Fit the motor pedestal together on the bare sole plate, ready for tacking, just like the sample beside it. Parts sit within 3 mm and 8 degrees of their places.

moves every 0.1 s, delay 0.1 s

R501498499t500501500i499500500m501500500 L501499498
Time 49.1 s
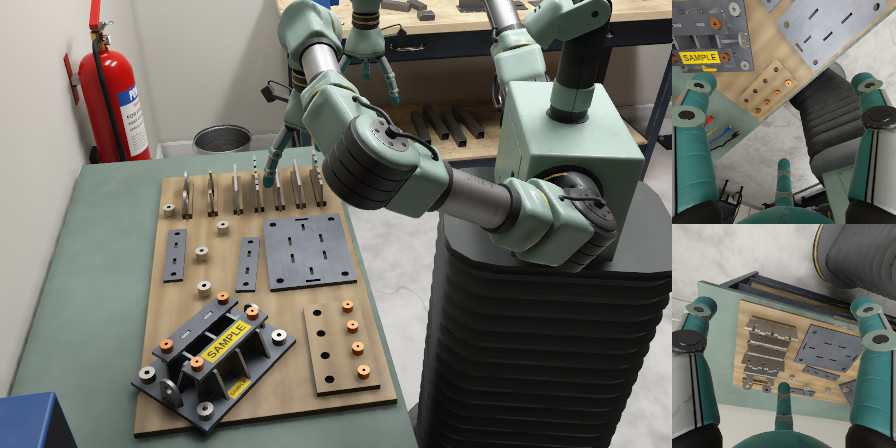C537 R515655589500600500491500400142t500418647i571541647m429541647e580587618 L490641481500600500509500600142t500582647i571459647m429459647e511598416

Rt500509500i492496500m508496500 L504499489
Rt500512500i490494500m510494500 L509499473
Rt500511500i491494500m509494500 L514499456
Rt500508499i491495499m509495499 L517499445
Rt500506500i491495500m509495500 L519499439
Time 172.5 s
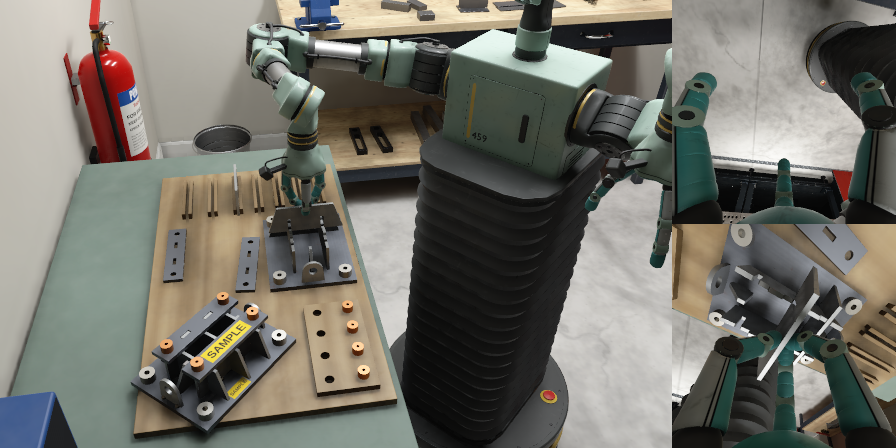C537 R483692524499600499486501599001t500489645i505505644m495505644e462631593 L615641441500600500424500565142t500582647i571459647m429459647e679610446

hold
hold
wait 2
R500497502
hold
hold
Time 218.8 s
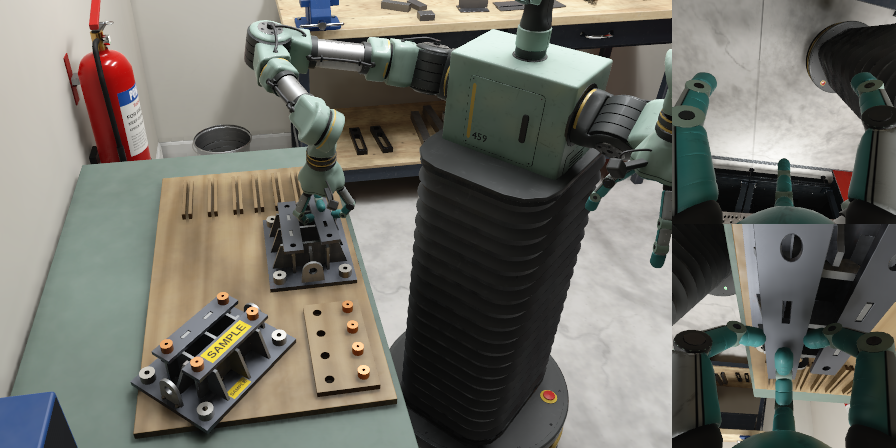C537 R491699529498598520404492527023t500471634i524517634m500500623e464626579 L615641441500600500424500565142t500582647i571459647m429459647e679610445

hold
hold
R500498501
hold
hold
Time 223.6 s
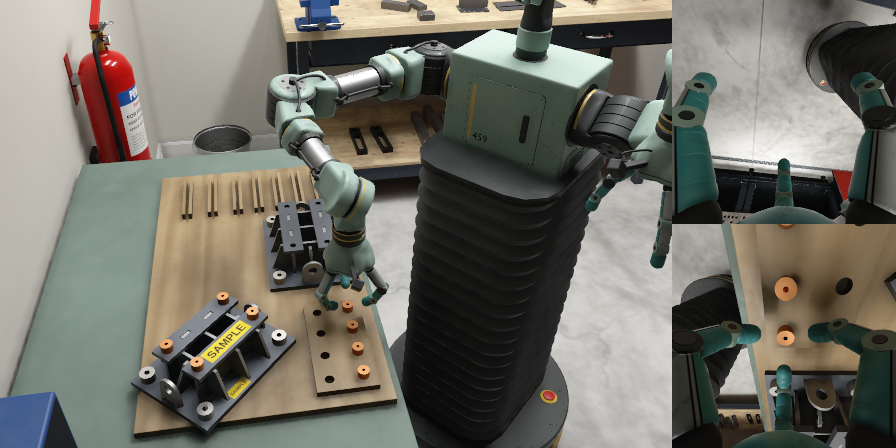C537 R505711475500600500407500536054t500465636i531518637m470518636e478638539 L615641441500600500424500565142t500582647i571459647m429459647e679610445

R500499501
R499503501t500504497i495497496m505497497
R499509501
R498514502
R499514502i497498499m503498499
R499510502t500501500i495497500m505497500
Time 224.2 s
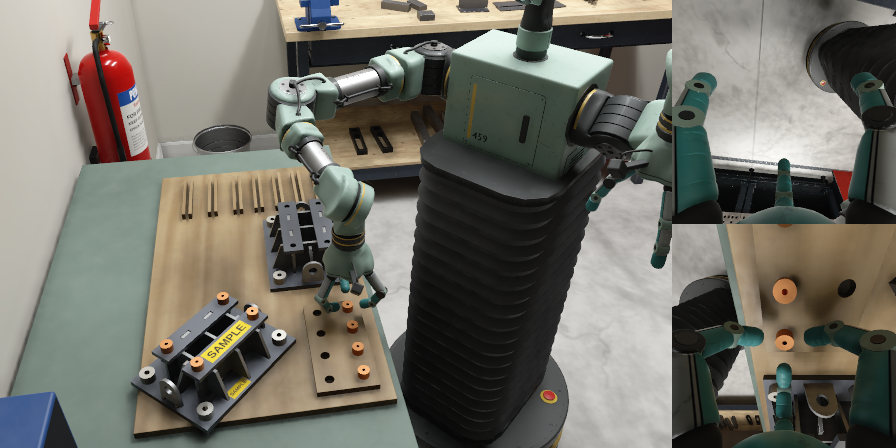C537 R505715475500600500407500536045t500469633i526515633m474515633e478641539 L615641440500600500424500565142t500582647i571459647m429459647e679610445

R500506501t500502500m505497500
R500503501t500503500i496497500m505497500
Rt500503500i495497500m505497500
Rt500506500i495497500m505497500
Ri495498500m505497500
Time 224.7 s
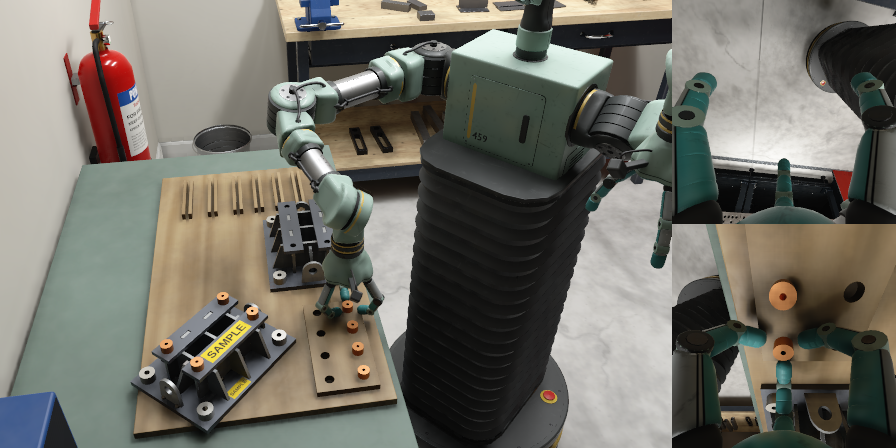C537 R505717475500600500407500536032t500473633i520511633m481511633e478642539 L615641440500600500424500565142t500582647i571459647m429459647e679610445

Rt500505500i495498500m505497500
Rt500504500i495497500m505497500
Rt500505500i495497500m505497500
Rt500505499i500499499m500500499
Rt500505499
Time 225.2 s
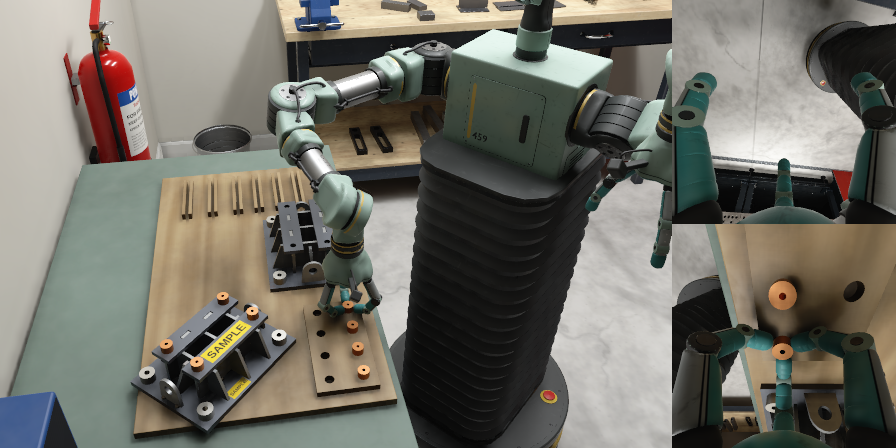C537 R504717475500600500407500536018t500480633i514508634m487508634e478642539 L615641441500600500424500565142t500582647i571459647m429459647e679610445

Rt500502498i495497497m506497496
Rt500504496i490494494m511493493
Rt500506495i487493492m514492491
R500495502
R501490502
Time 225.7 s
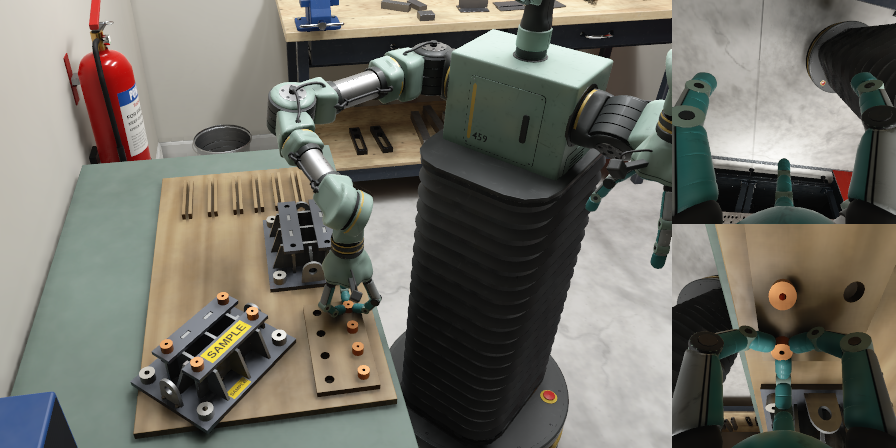C537 R504717475500600500407500536015t500482632i513507632m487507633e478642539 L615641440500600500424500565142t500582647i571459647m429459647e679610445

R500480505t500505497i490496494m512495493
R499471510500502500500t500504498i492497495m510496494
R496464520500504500500
R493462534500507500500
R490466545500509500500
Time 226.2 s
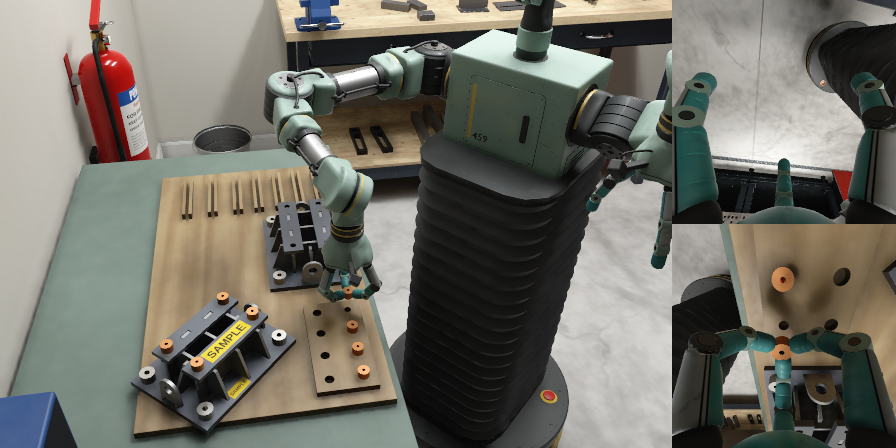C537 R504706480500600500408500539016t500482632i513507632m487507633e474633545 L615641440500600500424500565142t500582647i571459647m429459647e679610445

R488471552500511500500
R488477555500512500500t500505497i491496495m511496493
R488482557500513500500t500506497i490495494m512495492
R487486557501514500500t500507496i489495493m513495491
R487490558501514500500
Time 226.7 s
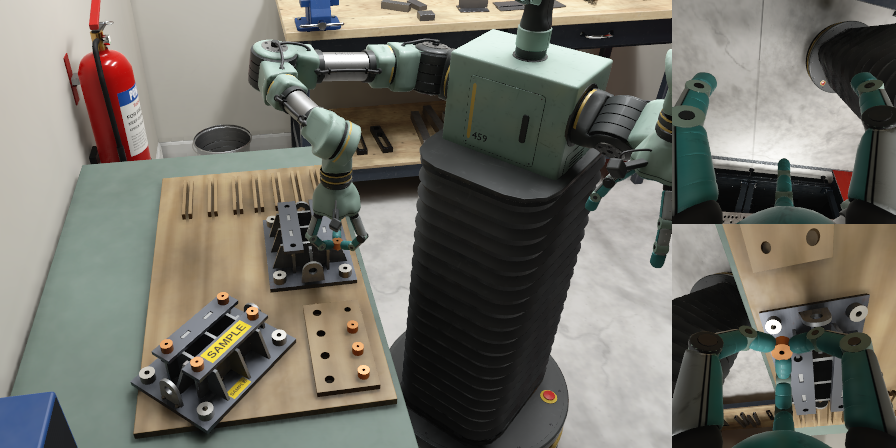C537 R498695504500600499417500555015t500482632i513507632m487507633e465628569 L615641441500600500424500565142t500582647i571459647m429459647e679610445

R487492558501514500500
R487495560501514500500t500505497i490496494m512495493
R487499558500513500500t500504498i491496495m511496494
R488503557500512499500t500505497i490496494m512495492
R490507549501510499500
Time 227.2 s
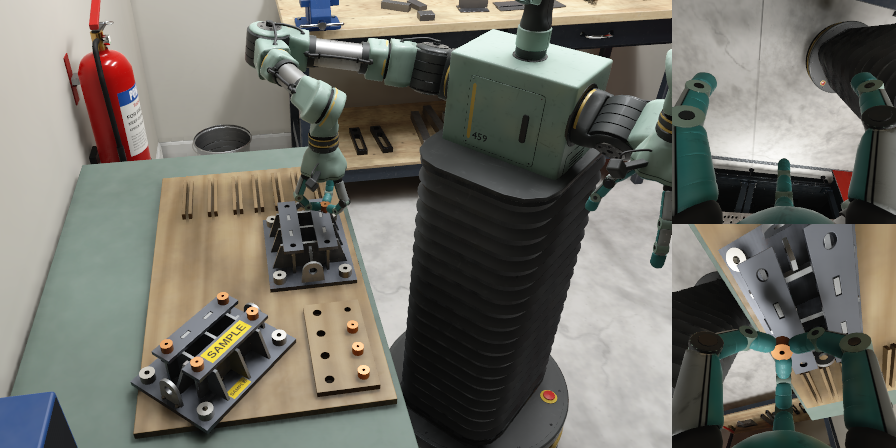C537 R492693530499600499431500572015t500482632i513507632m487507633e463629597 L615641441500600500424500565142t500582647i571459647m429459647e679610445

R493511536501507500500m512495492
R496510521501504500500
R499506509
hold
hold
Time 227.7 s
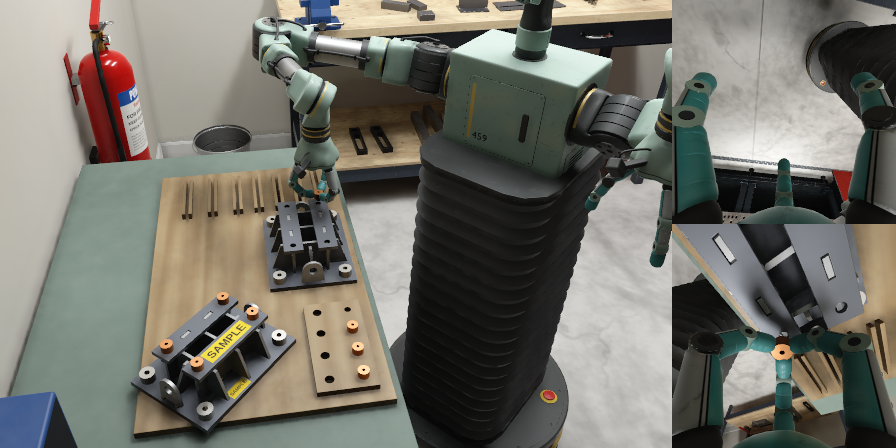C537 R489697543500600500437500578015t500482632i512507632m487507633e464633608 L614641441500600500424500565142t500582647i571459647m429459647e678610445

hold
hold
R500500502
R499502502
R499504501
R500504501
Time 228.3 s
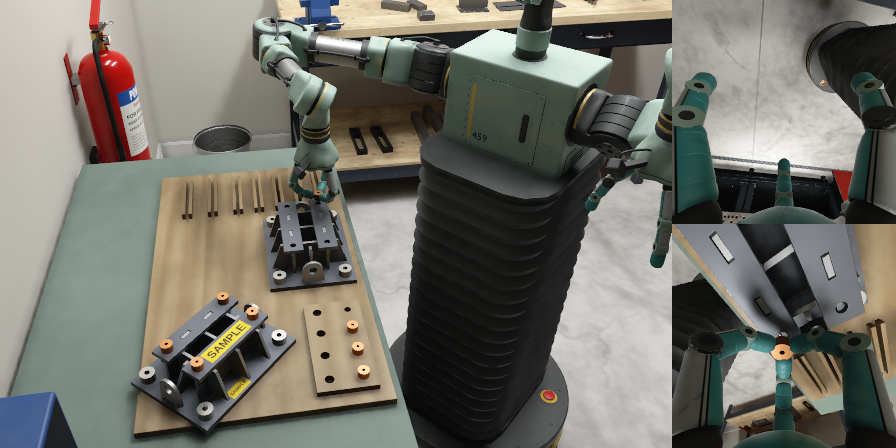C537 R489698543500600500437500578015t500482632i512507632m487507633e464633608 L615641441500600500424500565142t500582647i571459647m429459647e678610445

R500504501
R501505501
R501506501
R501506501
hold
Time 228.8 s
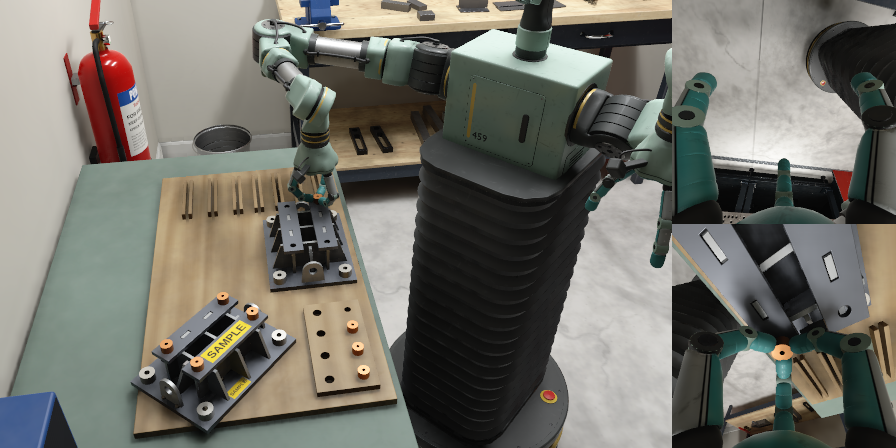C537 R489701543500600500437500578015t500482632i512508632m487507633e464635608 L615641441500600500424500565142t500582647i571459647m429459647e678610445

hold
Rt500506497i488495493m514495491
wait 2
Rt500503499i494497497m507497496
R500498500t500499500i499500500m501500500
Rt500498500i501501500m499501500
R500496500t500497500i502501500m498501500
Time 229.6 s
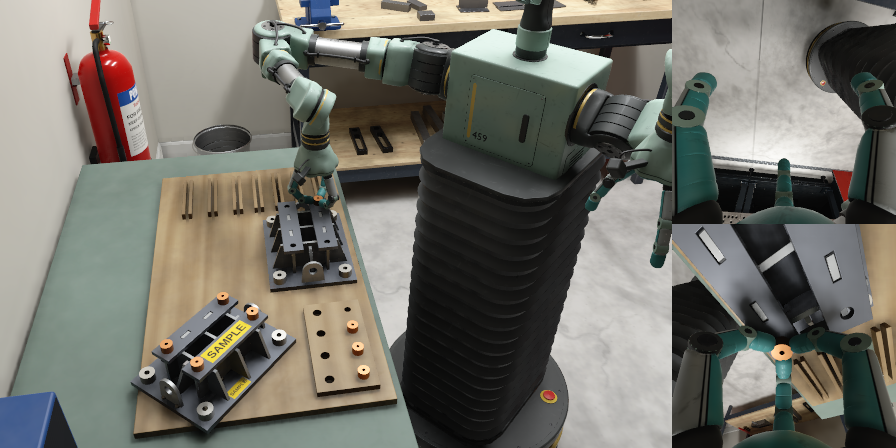C537 R489701543500600500437500578018t500481632i513508633m486508634e464635608 L615641441500600500424500565142t500582647i571459647m429459647e678610445

R501489499t500497499i503502499m497502499
R502480495t500493500i508505500m492505499
R505476481t500492501i510506500m490506499
R508478466m492505500
R511485452
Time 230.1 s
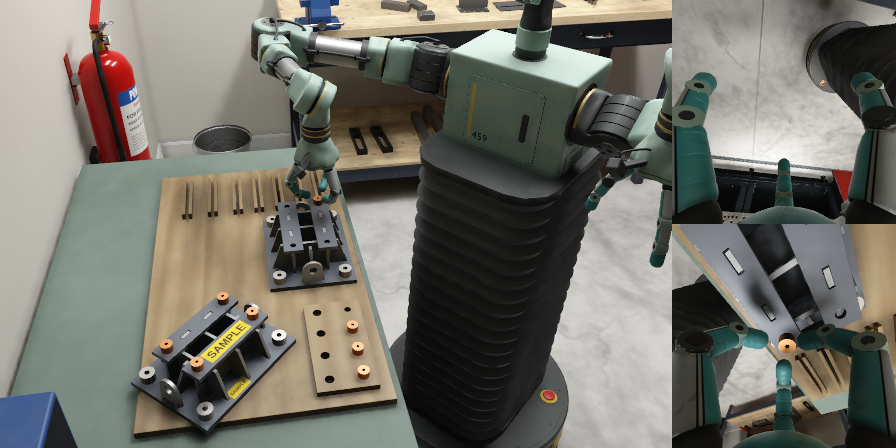C537 R490694536500600500437500578039t500472633i523514632m476513632e463630601 L615640441500600500424500565142t500582647i571459647m429459647e678610445

R513491443i502501500
R515498439
R515502438
R515505439
R514507440
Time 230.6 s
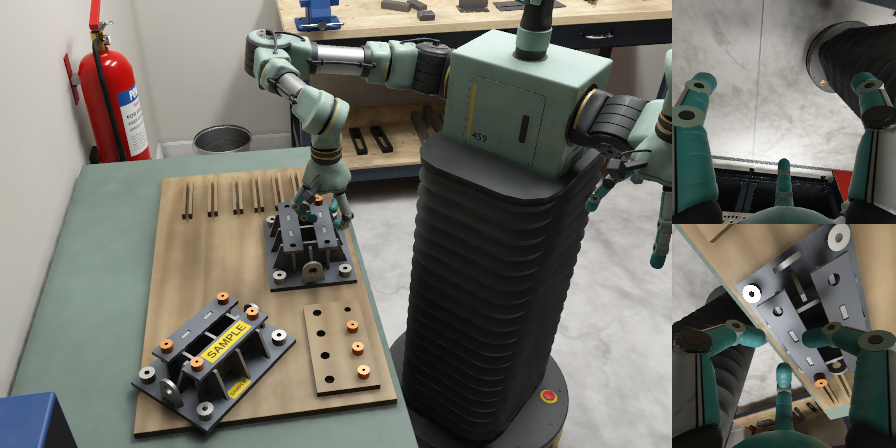C537 R496693508500600501437499578042t500471633i525515632m475515633e465629571 L615641440500600500424500565142t500582647i571459647m429459647e678610445

R514510440
R514512440
R513515441
R513517442
R512521443
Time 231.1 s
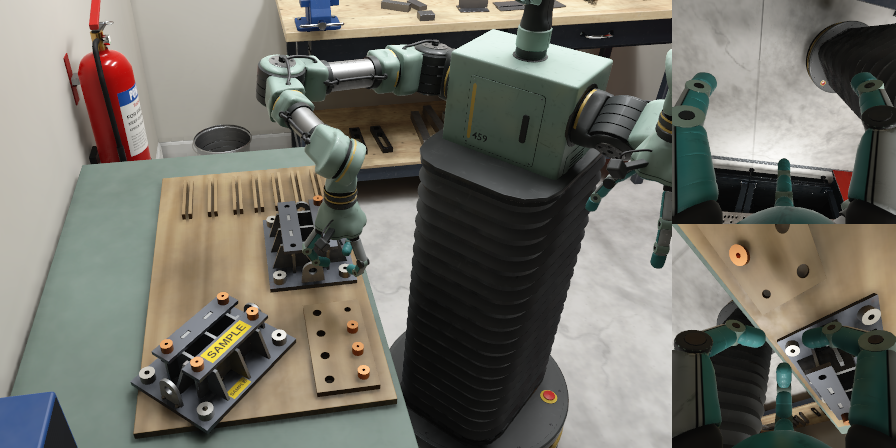C537 R503699480501600501437499578042t500471633i525515632m475515633e475633544 L615641440500600500424500565142t500582647i571459647m429459647e679610445

R512524447
R509526459
R506525473
R502516487
hold
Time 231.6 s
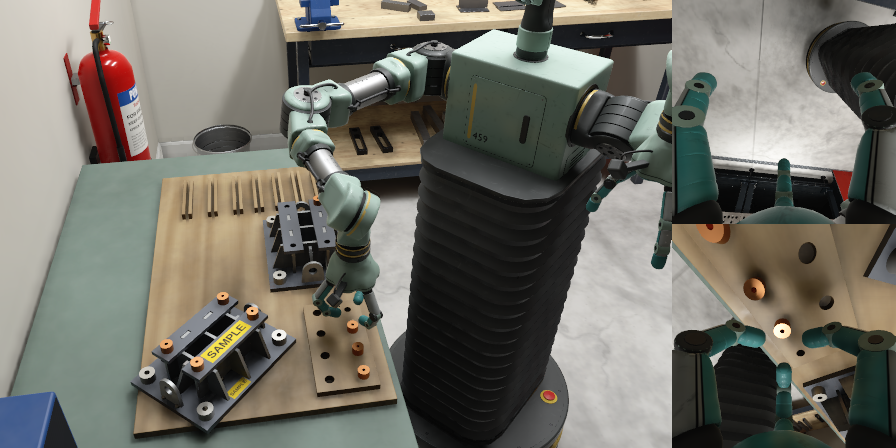C537 R507710462500600501437499578042t500471633i525515632m475515633e485639529 L615641440500600500424500565142t500582647i571459647m429459647e679610445

hold
R500499502
hold
R500500501t500506500i497498500m504498500
R500506502499500500500i496497500
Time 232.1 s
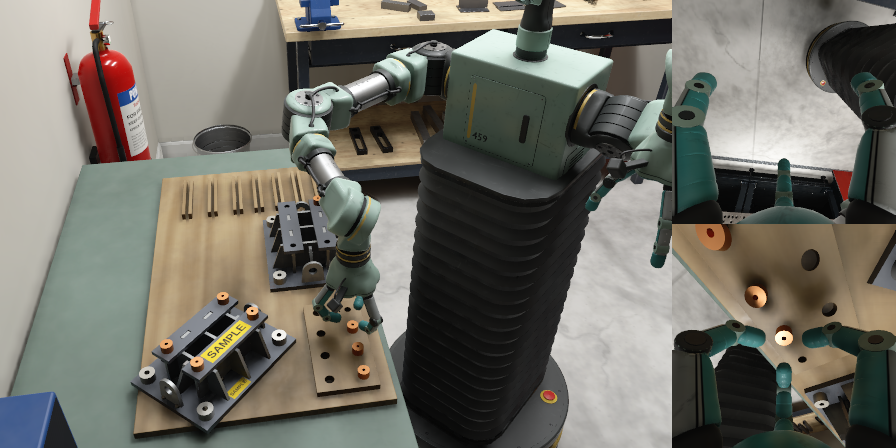C537 R507711462500600500437500578040t500472633i524514632m475514633e486641528 L615641440500600500424500565142t500582647i571459647m429459647e679610445

R500512502t500505500m504497500
R500514503t500503500i496497500m504497500
R500512502t500503500i496498500m504497500
R500508501i496498500m505498500
R500505501t500503500i496498500m505498500
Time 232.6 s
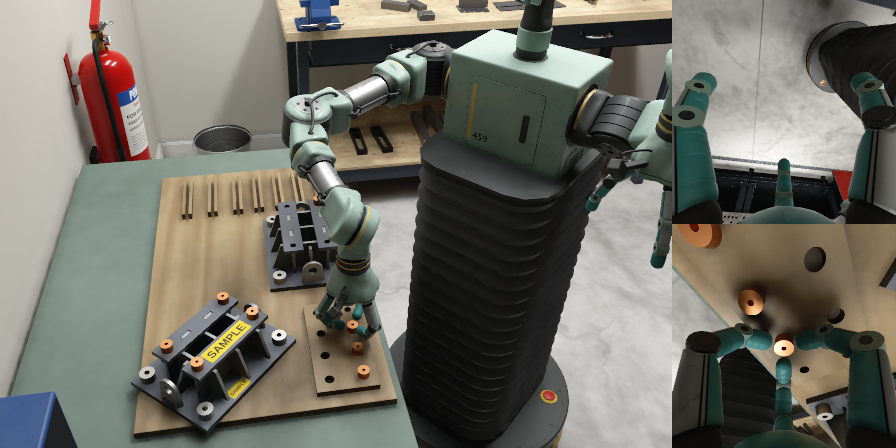C537 R507717462500600500437500578026t500479633i518511632m482510633e486644528 L615641440500600500424500565142t500582647i571459647m429459647e678610445

Rt500504500i496498500m505498500
Rt500504500i496498500m504497500
Rt500504500i496497500m505497500
Rt500500499i500500499m501499499
Rt500502497i496498496m505497496
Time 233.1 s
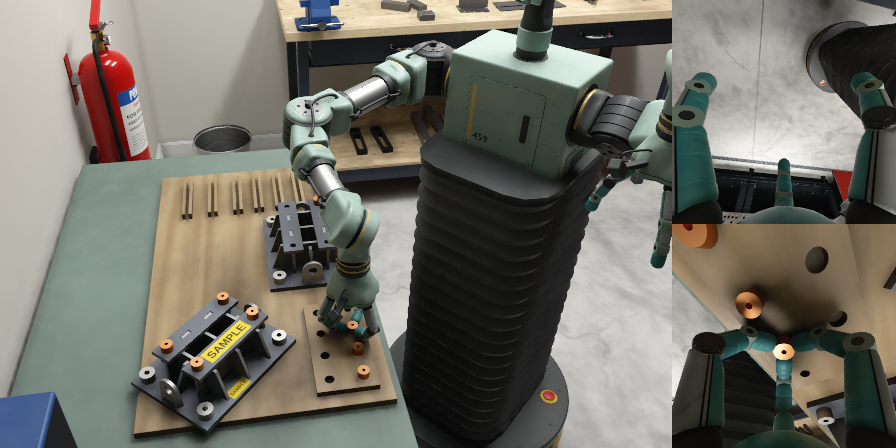C537 R507717462500600500437500578018t500482633i515509633m486508634e486645528 L615641441500600500424500565142t500582647i571459647m429459647e679610445

R500498501t500505496i492495494m509495493
R500493501t500508495i489494493m511494492
R500486502
R499476507
R497470514
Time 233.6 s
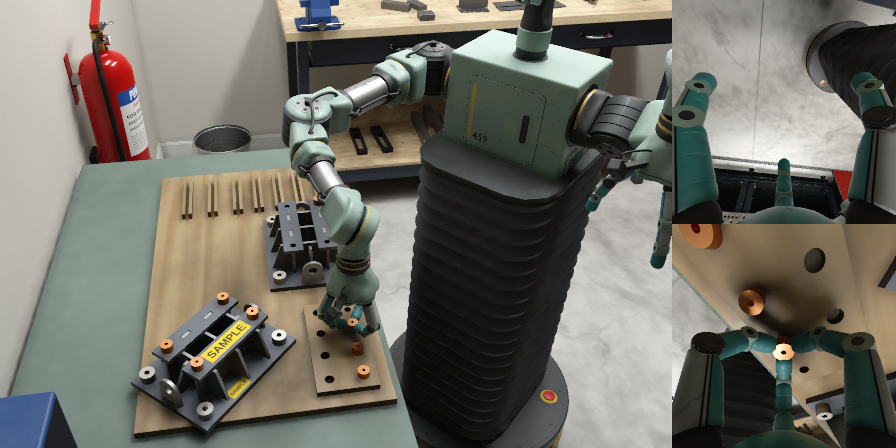C537 R507713462500600500437500578016t500483632i514508632m487507632e485642529 L615641440500600500424500565142t500582647i571459647m429459647e679610445

R493466528
R490466540
R487469551
R486473556
R486479558
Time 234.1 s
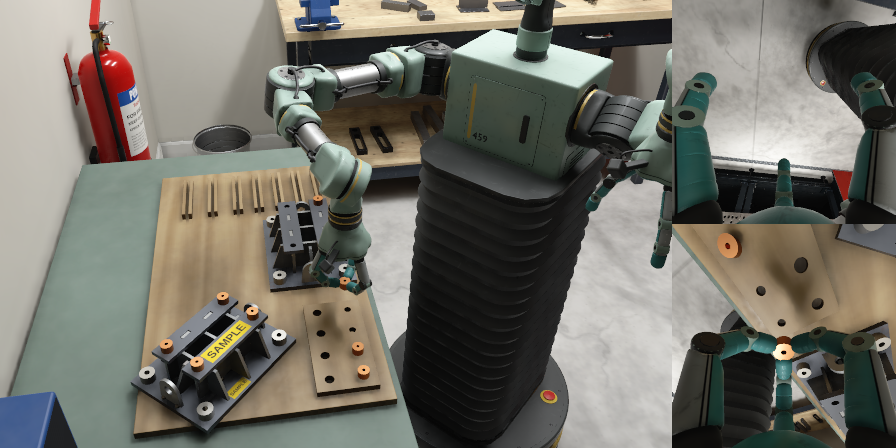C537 R502699480500600499437501578016t500483632i514508632m487507632e474632545 L615641441500600500424500565142t500582647i571459647m429459647e678610445

R486483558501500500500
R486488557
R486494555
R489502543
R493508529
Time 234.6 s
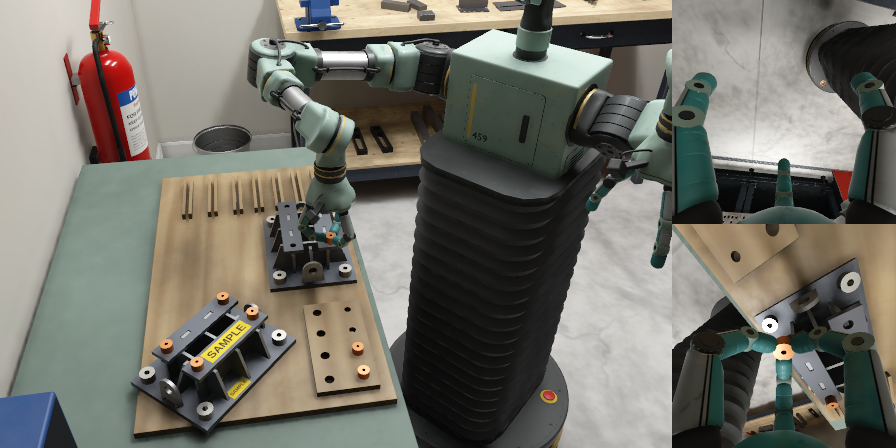C537 R496695505500600499437501578016t500483632i514508632m487507632e465629568 L615641441500600500424500565142t500582647i571459647m429459647e679610445

R497508515
hold
hold
hold
R500498501
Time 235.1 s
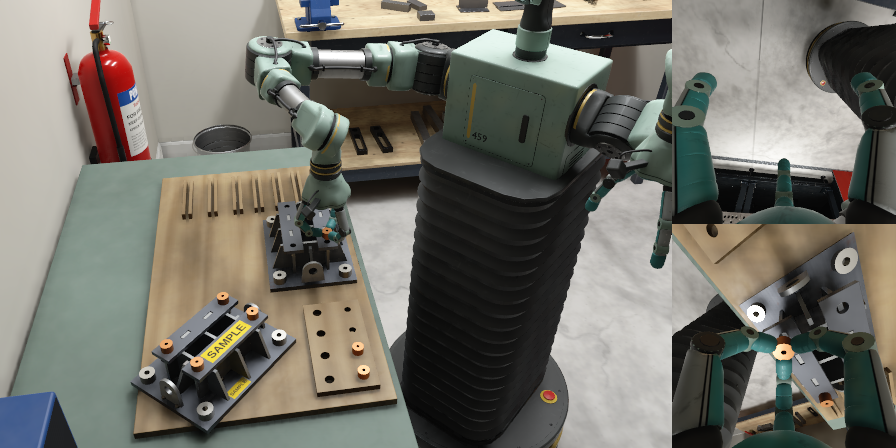C537 R495697508500600500437500578016t500483632i514508632m487507632e464630571 L615641440500600500424500565142t500582647i571459647m429459647e679610445

R500499501
R500502501
R500505502
R500506502
R500506502t500506497i491493494
R500506501
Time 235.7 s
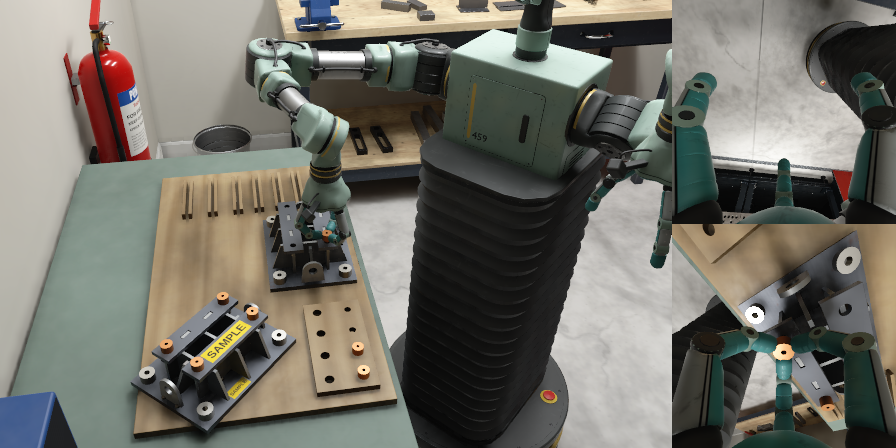C537 R495699508500600500437500578016t500483632i514508632m487507632e464631571 L615641440500600500424500565142t500582647i571459647m429459647e679610445

R500506501
hold
R500501501
hold
hold
R500499501t500503498i495497497m505497497
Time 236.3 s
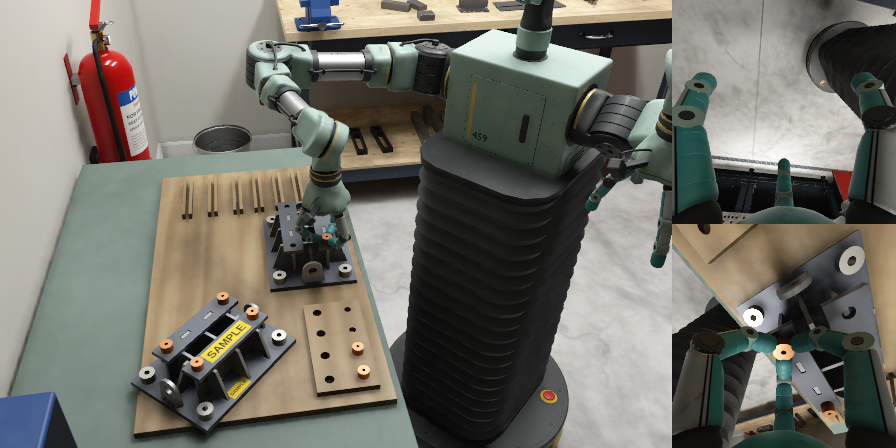C537 R494701508500600500437500578016t500483632i514508632m487507632e464633571 L615641441500600500424500565142t500582647i571459647m429459647e678610445

R500498501t500500501i499500500m501500500
Rt500498500i501501500m499501500
R500496501t500497500i502501500m498501500
R501490500t500496499i503502499m497502499
R502484496t500493500i507504500m492505500
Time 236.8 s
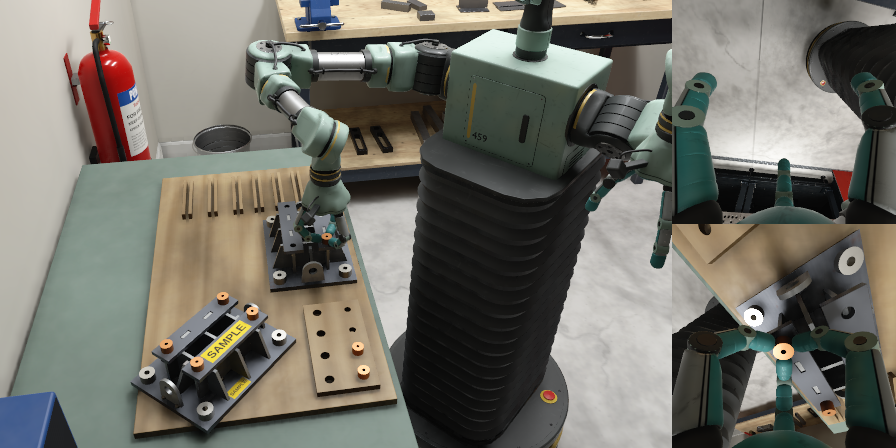C537 R494700508500600500437500578022t500480632i516509632m485509632e464632571 L615641440500600500424500565142t500582647i571459647m429459647e679610445

R504482486t500492500i509505500m490505500
R507483473i507504501
R510488460
R512494451
R514500446
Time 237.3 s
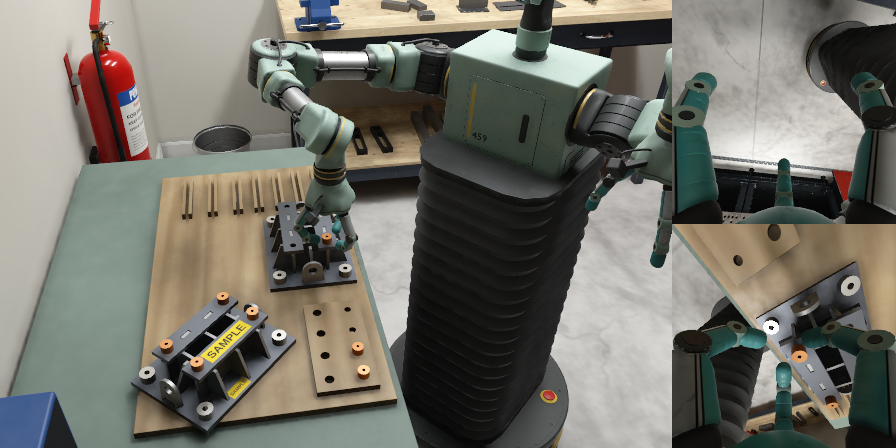C537 R498694494500600500437500578041t500472632i525514632m475514632e469628558 L615641441500600500424500565142t500582647i571459647m429459647e679610445

R514504445
R514508446
R513510447
R513513448
R512516449
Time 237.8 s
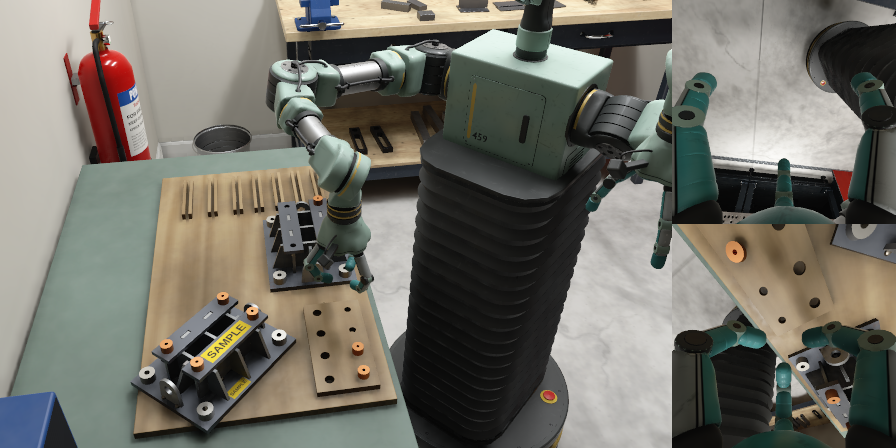C537 R504698468500600501437500578041t500472632i525514632m475514632e481631535 L615641440500600500424500565142t500582647i571459647m429459647e679610445

R512520451
R511524455
R508525466
R505523479
R502515491
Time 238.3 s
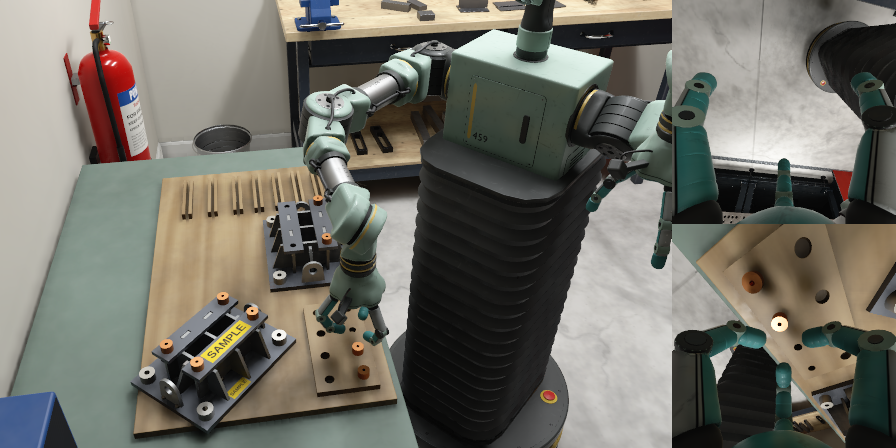C537 R509709449500600501437500578041t500472632i525514632m475514632e497640518 L615641440500600500424500565142t500582647i571459647m429459647e678610445

hold
hold
hold
hold
R500506501t500505500i496498500m503498500
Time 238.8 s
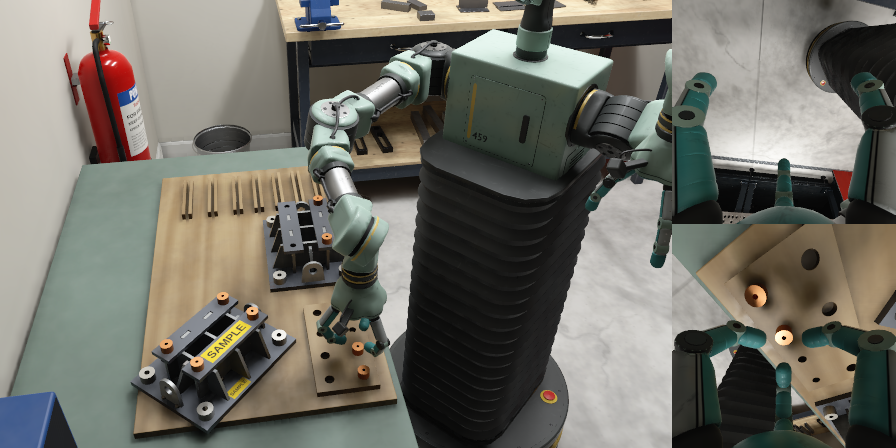C537 R509711448500600500437500578041t500472632i525514632m475514632e498641518 L615641441500600500424500565142t500582647i571459647m429459647e678610445

R500512501m504498500
R500515501t500505500i496498500m504498500
R500512502i496498500m504498500
R500508502t500502500i496498500m504498500
R500505502t500502500i496497500m504498500
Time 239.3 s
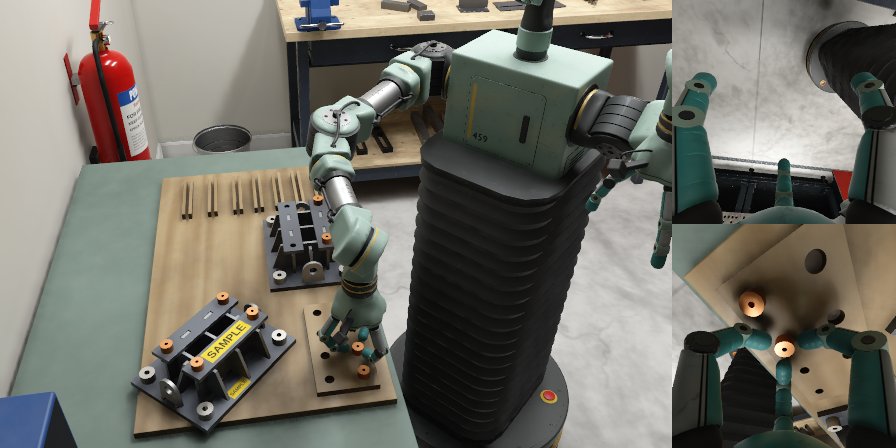C537 R509717448500600500437500578029t500478632i519511633m480511632e498645517 L615641440500600500424500565142t500582647i571459647m429459647e678610445

Rt500503500i496497500m504498500
Rt500503500i496497500m504498500
Rt500503500i496498500m504498500
Rt500504500i495498500m504498500
Rt500504500i500501500m499500500
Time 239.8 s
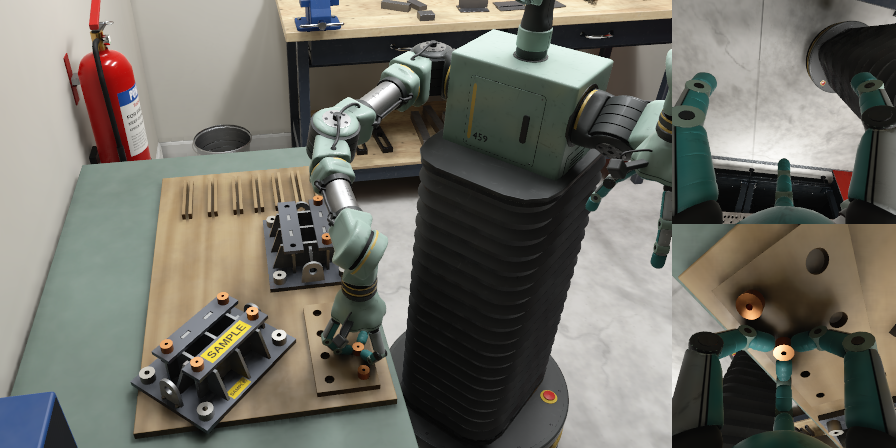C537 R509717448500600500437500578019t500482632i514508633m485509633e498645517 L615641440500600500424500565142t500582647i571459647m429459647e678610445

R500497502t500499500i499500499m501500499
R500492502t500501498i495497496m505497496
R499484504t500504497i490494494m510494494
R496472509t500508495i488493492m512493492
R492462518i490495494m511495494
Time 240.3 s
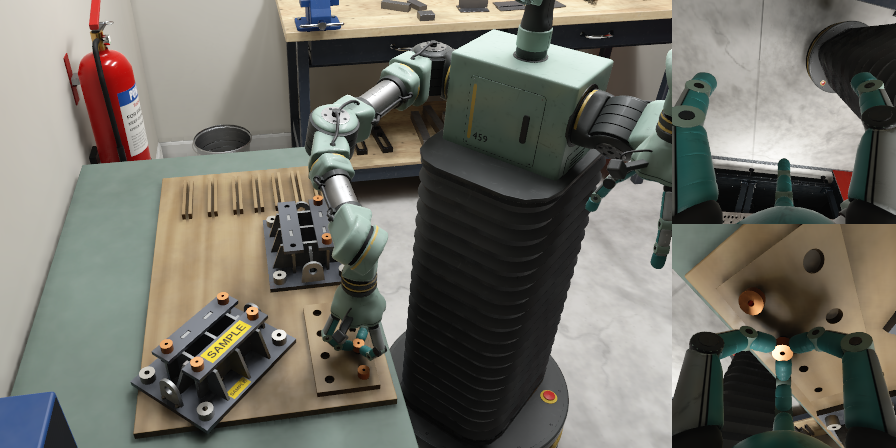C537 R508713449500600500437500578016t500483632i513507632m486507632e497642518 L615641440500600500424500565142t500582647i571459647m429459647e678610445

R485459530e473476525
R478461542
R473469550i490494493
R471475554
R471481556
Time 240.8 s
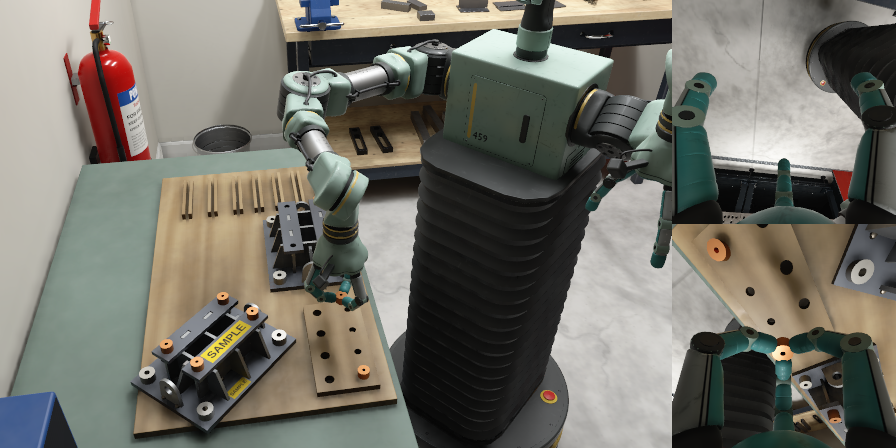C537 R498697467500600499437500578016t500483631i513507632m486508632e481631536 L615641441500600500424500565142t500582647i571459647m429459647e678610445

R470485557
R470490557
R469494558
R470499557
R471503554
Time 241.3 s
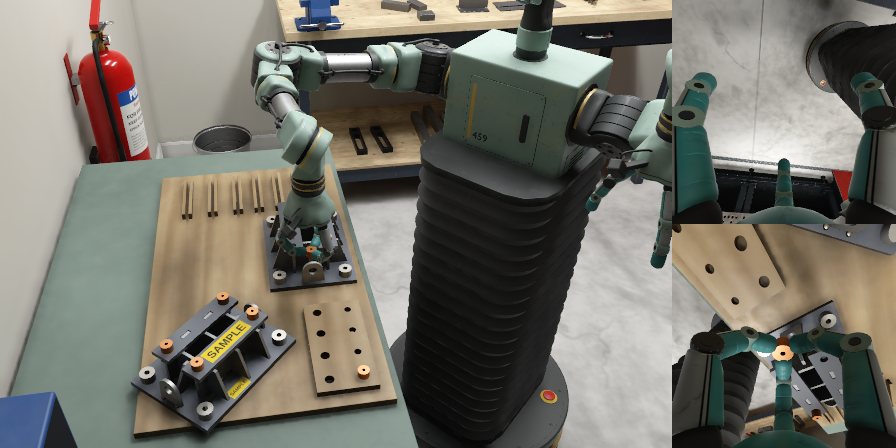C537 R484693493500600499437500578016t500483631i513507632m486508632e467627562 L615641441500600500424500565142t500582647i571459647m429459647e679610445

R477509543
R484512530
R493510516
hold
hold
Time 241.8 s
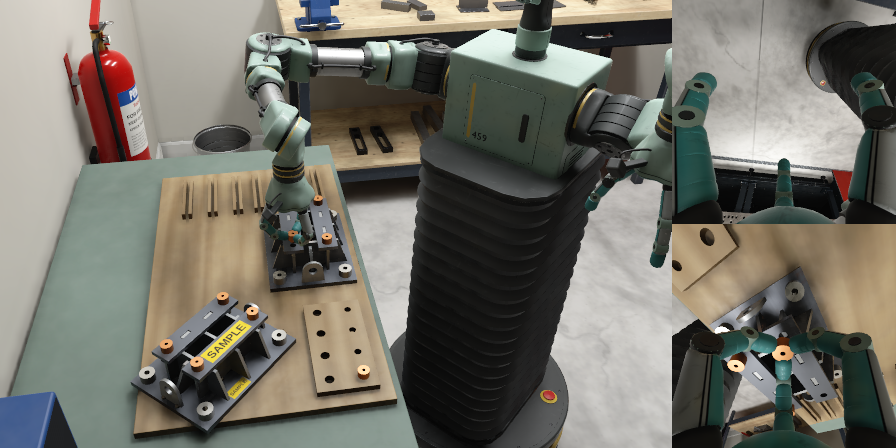C537 R477697505500600500437500578016t500483631i513507632m486508632e464630574 L615641441500600500424500565142t500582647i571459647m429459647e679610445

hold
hold
R499502501
R499505501
R499507501
R500506501
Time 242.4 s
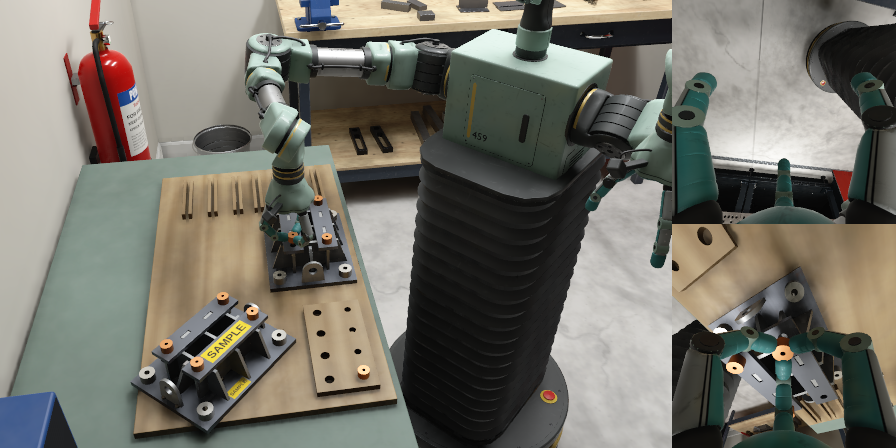C537 R477699505500600500437500578016t500483631i513507632m486508632e464631574 L615641441500600500424500565142t500582647i571459647m429459647e679610445

R500506501
R500505501
R500503501i491493494m511495493
hold
hold
